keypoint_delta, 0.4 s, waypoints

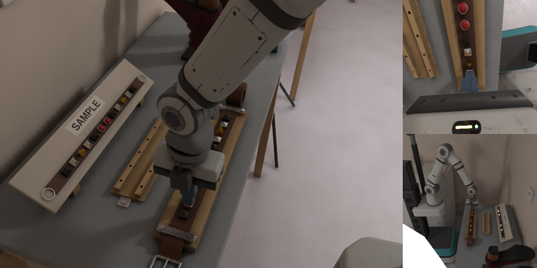R -19 540 388, -1 100 1, 94 1 -33, 0. Camera 586, 1 70 72, 100 -1 0

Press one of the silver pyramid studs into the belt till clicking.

R502489510502499499502499499
